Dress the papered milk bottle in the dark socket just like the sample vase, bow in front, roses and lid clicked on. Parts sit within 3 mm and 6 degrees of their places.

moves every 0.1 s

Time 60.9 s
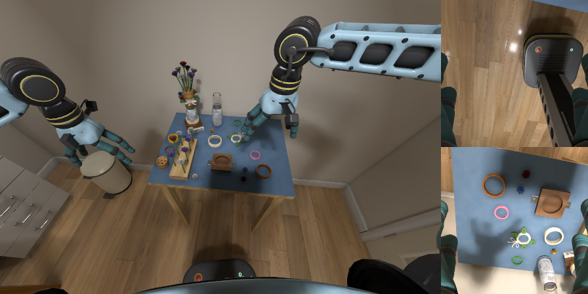C551 R536577334500600500400500493112t519434631i519566631m481566631r481434631e600518291 L421588320500600500600500507112t519566631i519434631m481434631r481566631e378543257

R501500499 L501499499
B503500501
B510501503
L500500500 B520502507
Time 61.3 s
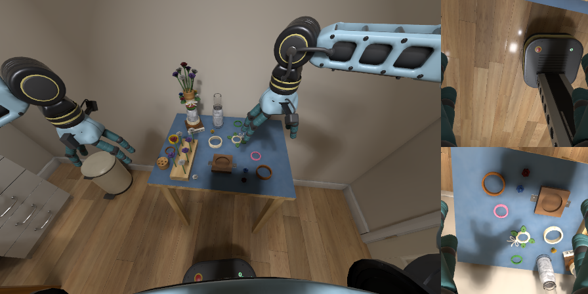C551 R536577335500600500400500493112t519434631i519566631m481566631r481434631e600518292 L421587321500600500600500507112t519566631i519434631m481434631r481566631e378543258

B530502510
R499501503 B539503513
B546504515
B550504517
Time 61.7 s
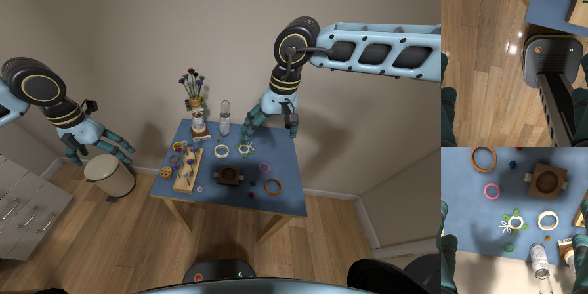C551 R536577334500600500400500493112t519434631i519566631m481566631r481434631e600518288 L421588320500600500600500507112t519566631i519434631m481434631r481566631e379543256

B553504517
B553504517
B551505517
B547504516
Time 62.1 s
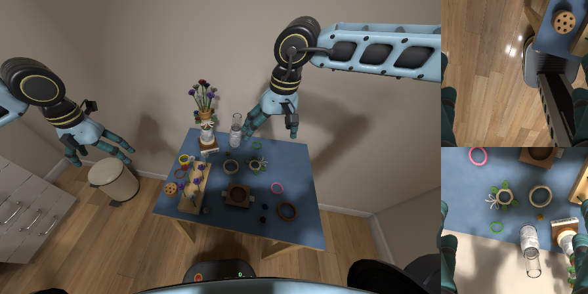C551 R536577334500600500400500493112t519434631i519566631m481566631r481434631e600518288 L421588320500600500600500507112t519566631i519434631m481434631r481566631e379543255

B542504514
B534503511
B525502508
B515501505
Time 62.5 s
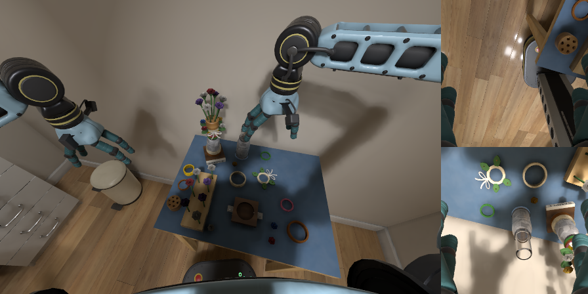C551 R536577333500600500400500493112t519434631i519566631m481566631r481434631e601518289 L421588319500600500600500507112t519566631i519434631m481434631r481566631e379543255

hold
hold
hold
hold
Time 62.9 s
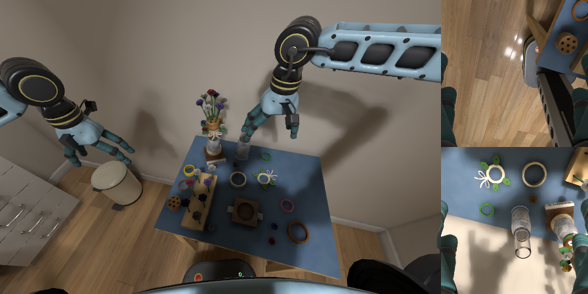C551 R536577334500600500400500493112t519434631i519566631m481566631r481434631e600518292 L421587320500600500600500507112t519566631i519434631m481434631r481566631e378543258

hold
hold
hold
hold
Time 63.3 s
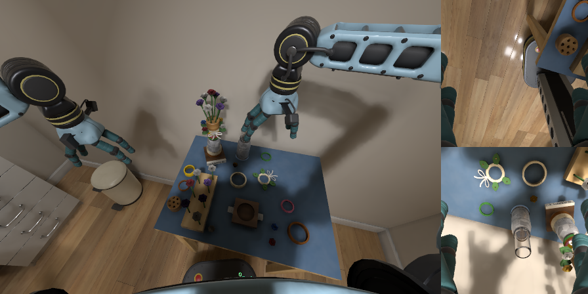C551 R536577334500600500400500493112t519434631i519566631m481566631r481434631e600518291 L421588320500600500600500507112t519566631i519434631m481434631r481566631e378543257

R499506509500497500500t500502500i500498500m500498500r500502500
R496514523500493500500t500512500i500488500m500488500r500512500
R493523538500489500500
R492528546500486500500t500511500i500489500m500489500r500511500
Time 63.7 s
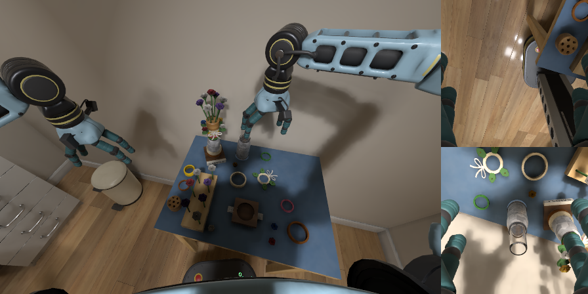C551 R534582343500600499401500484094t519445631i519555632m481555632r481445632e596520295 L421588320500600500600500507112t519566631i519434631m481434631r481566631e378543257

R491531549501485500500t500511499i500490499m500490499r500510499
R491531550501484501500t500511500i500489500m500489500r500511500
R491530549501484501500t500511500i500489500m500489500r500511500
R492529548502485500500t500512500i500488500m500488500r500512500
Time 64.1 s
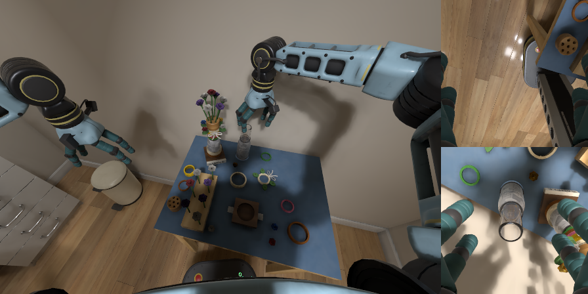C551 R531593361500600498406499465069t519458631i519543631m481543631r481457631e584528304 L421588320500600500600500507112t519566631i519434631m481434631r481566631e378543257

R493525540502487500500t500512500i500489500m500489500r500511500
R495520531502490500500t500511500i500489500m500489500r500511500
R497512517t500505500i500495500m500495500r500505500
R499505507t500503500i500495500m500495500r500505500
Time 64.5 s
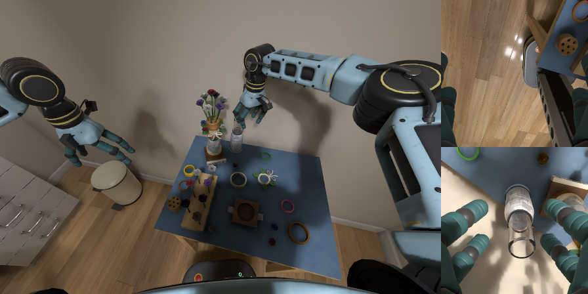C551 R529600371500600499411500455047t519470631i519533631m481533631r481467631e574535309 L421588320500600500600500507112t519566631i519434631m481434631r481566631e378543257

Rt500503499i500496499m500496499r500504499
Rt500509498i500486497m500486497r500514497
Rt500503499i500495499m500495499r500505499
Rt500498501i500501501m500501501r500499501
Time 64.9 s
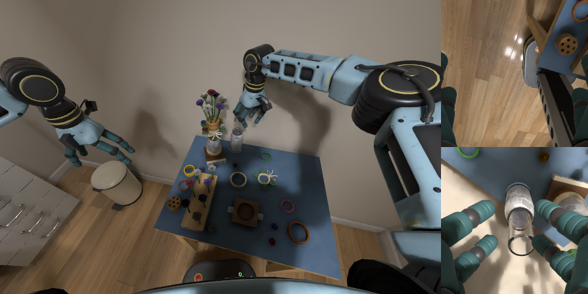C551 R529600372500600500411500455034t519475630i519525630m481525630r481475630e573535309 L421588320500600500600500507112t519566631i519434631m481434631r481566631e378543257

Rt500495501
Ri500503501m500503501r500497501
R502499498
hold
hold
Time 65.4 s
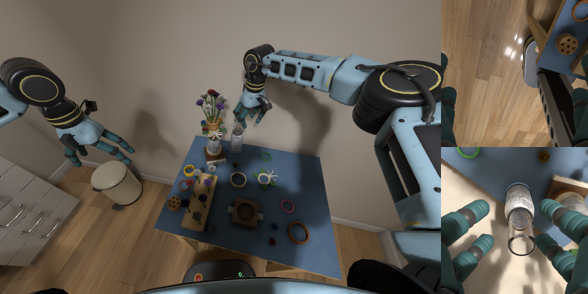C551 R529600371500600500411500455042t519471631i519529631m481529631r481471631e573535309 L421588320500600500600500507112t519566631i519434631m481434631r481566631e378543257

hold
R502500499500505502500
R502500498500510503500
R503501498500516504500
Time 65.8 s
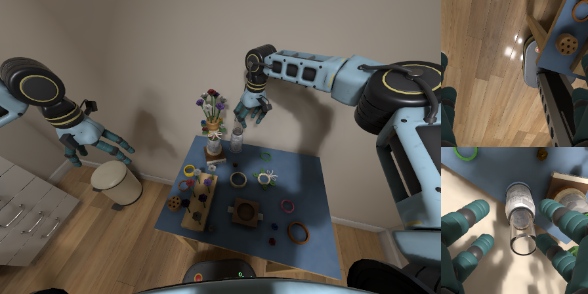C551 R530600371498600500407498462042t519471631i519529631m481529631r481471631e574535309 L421588320500600500600500507112t519566631i519434631m481434631r481566631e378543257

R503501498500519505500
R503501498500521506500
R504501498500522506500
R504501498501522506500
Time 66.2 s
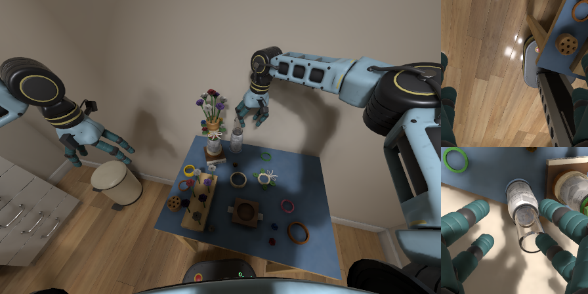C551 R530600371491600502401492487042t519471631i519529631m481529631r481471631e578535308 L421588320500600500600500507112t519566631i519434631m481434631r481566631e378543257

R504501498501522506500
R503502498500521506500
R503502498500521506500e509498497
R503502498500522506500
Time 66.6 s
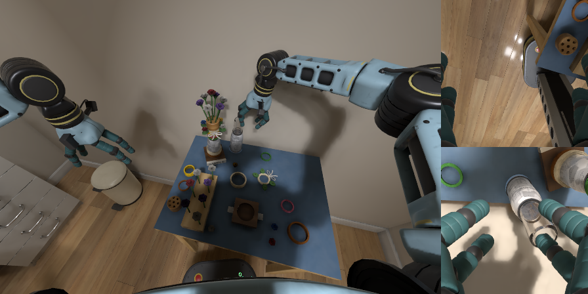C551 R531601371485599505402485513042t519471631i519529631m481529631r481471631e583535306 L421588320500600500600500507112t519566631i519434631m481434631r481566631e378543257

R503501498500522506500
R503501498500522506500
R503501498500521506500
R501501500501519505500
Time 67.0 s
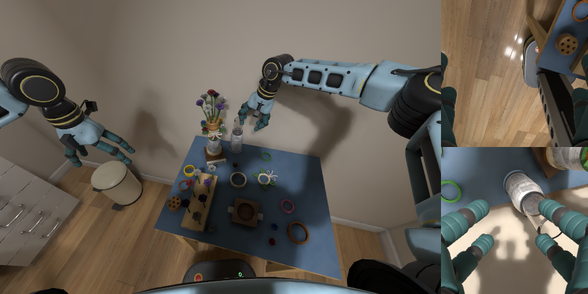C551 R532602371480598510411478539042t519471631i519529631m481529631r481471631e587534305 L421588320500600500600500507112t519566631i519434631m481434631r481566631e378543257

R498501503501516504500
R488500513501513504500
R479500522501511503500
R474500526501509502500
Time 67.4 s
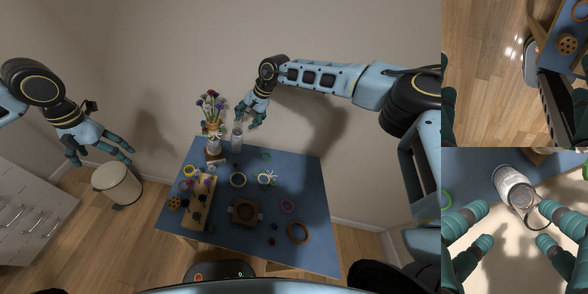C551 R527602377478597514419474553042t519471631i519529631m481529631r481471631e584535306 L421588320500600500600500507112t519566631i519434631m481434631r481566631e378543257

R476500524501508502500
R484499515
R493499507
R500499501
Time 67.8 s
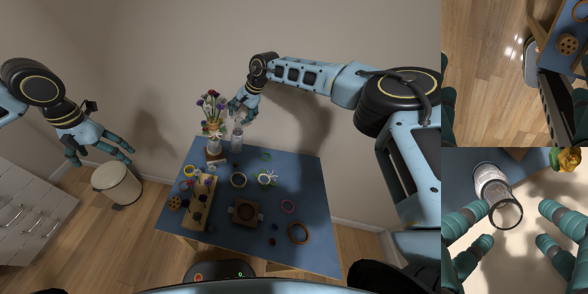C551 R522602382478596516423473557042t519471631i519529631m481529631r481471631e575537309 L421588320500600500600500507112t519566631i519434631m481434631r481566631e378543257

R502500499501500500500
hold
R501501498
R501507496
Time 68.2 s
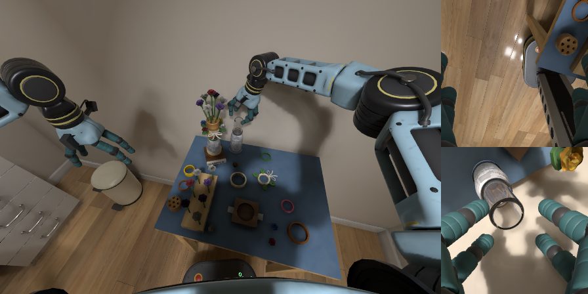C551 R522603382478596516423472557042t519471631i519529631m481529631r481471631e575537309 L421588320500600500600500507112t519566631i519434631m481434631r481566631e378543257

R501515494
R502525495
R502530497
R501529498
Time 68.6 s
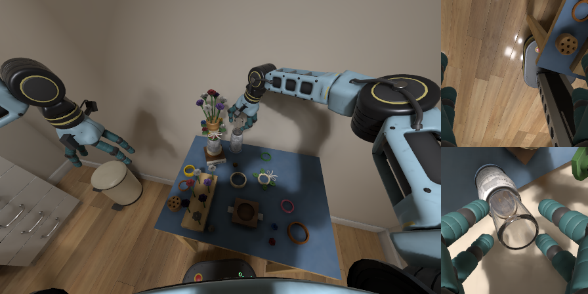C551 R522612381478596516423473557042t519471631i519529631m481529631r481471631e575540309 L421588320500600500600500507112t519566631i519434631m481434631r481566631e378543257

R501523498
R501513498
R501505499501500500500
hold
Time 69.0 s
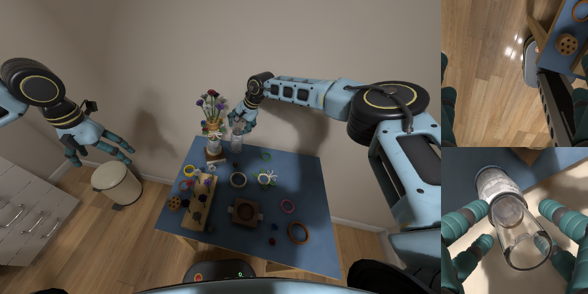C551 R522616381478596517423472557042t519471631i519529631m481529631r481471631e575543309 L421588320500600500600500507112t519566631i519434631m481434631r481566631e378543257

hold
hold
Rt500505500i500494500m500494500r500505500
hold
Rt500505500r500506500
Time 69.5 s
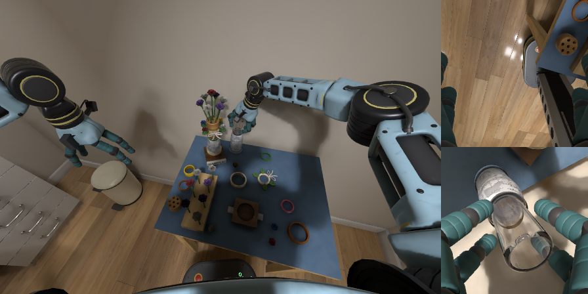C551 R522616381478596517423472557033t519475631i519524631m481524631r481475631e575543309 L421588320500600500600500507112t519566631i519434631m481434631r481566631e378543257

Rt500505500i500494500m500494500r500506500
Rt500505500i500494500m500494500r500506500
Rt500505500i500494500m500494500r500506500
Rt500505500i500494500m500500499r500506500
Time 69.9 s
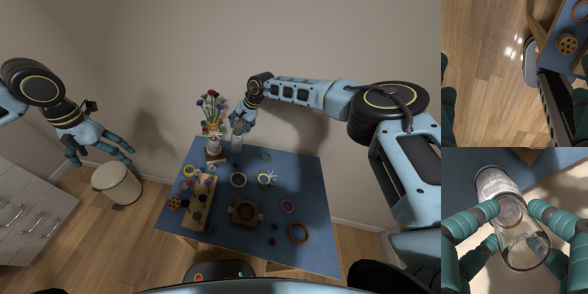C551 R522616381478596517423472557021t519481631i519518631m481520632r481481632e575543309 L421588320500600500600500507112t519566631i519434631m481434631r481566631e378543257

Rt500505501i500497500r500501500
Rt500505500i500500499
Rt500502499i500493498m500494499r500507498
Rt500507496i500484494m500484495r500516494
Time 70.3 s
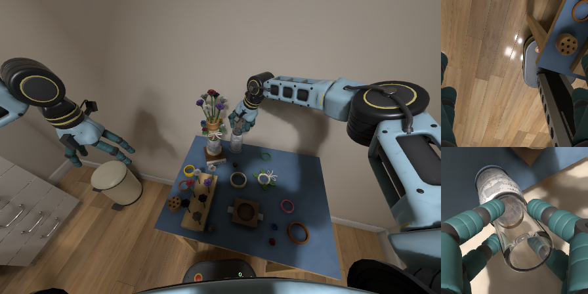C551 R522616381478596517423472557018t519484631i519518631m481520631r481482631e575543309 L421588320500600500600500507112t519566631i519434631m481434631r481566631e378543257

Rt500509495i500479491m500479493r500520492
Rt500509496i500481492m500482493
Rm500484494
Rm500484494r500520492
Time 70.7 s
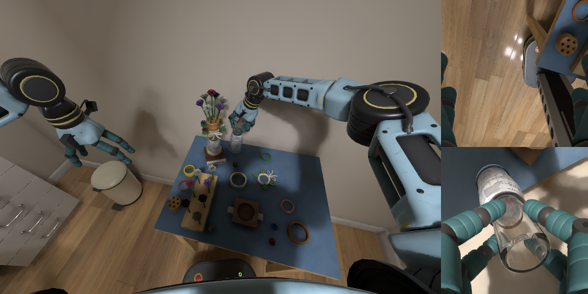C551 R522616381478596517423472557014t519485630i519515631m481517630r481483631e575543310 L421588320500600500600500507112t519566631i519434631m481434631r481566631e378543257

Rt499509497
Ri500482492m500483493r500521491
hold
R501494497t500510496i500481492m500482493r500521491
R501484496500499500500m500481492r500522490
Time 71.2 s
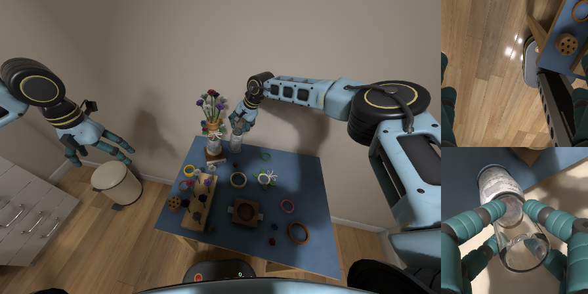C551 R522616381478596517423472557013t519485630i519515631m481517630r481483631e575543309 L421588320500600500600500507112t519566631i519434631m481434631r481566631e378543257

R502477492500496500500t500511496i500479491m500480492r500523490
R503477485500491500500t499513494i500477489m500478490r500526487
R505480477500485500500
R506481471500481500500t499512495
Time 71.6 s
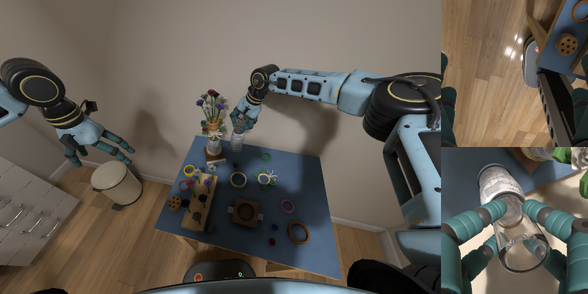C551 R523608375476596514416473547012t519486629i519514630m481517630r481483631e580539308 L421588320500600500600500507112t519566631i519434631m481434631r481566631e378543257

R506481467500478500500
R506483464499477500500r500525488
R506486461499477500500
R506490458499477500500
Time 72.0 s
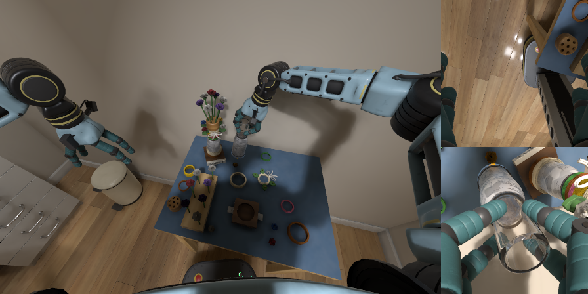C551 R524603363474596507406473522012t519486629i519514630m481517630r481483631e589535304 L421588320500600500600500507112t519566631i519434631m481434631r481566631e378543257

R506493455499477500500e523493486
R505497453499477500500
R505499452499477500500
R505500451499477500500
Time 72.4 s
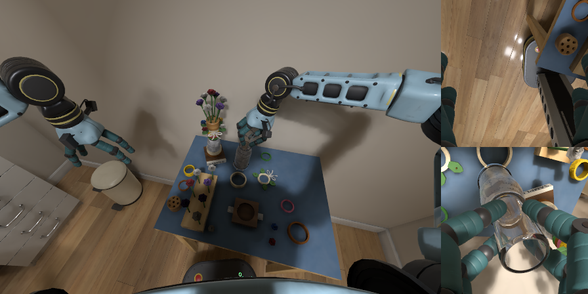C551 R526602346473596500404473496012t519486629i519514630m481517630r481483631e597533299 L421587320500600500600500507112t519566631i519434631m481434631r481566631e378543257

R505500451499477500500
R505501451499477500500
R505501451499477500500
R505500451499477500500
